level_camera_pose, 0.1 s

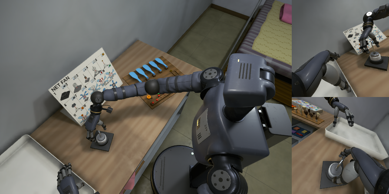R -220 981 412, 24 95 -18, -58 0 -81, 72, tips 15 3 125, 24 90 125, 7 91 125, -10 40 66, -22 39 60. L -292 937 182, -10 82 56, 60 50 -62, 96, tips 15 12 123, 21 -106 124, 4 -106 125, -13 -107 122, -28 -104 102. Base. Camera 1088, 4 82 57, 100 -5 0
R445745353524595482442500419072t500500500i500500500m500500500r500500500l500500500 L427734296490582556560550438096t500500500i500500500m500500500r500500500l500500500 B500500500

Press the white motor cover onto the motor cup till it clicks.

R445737353524595482442500419073
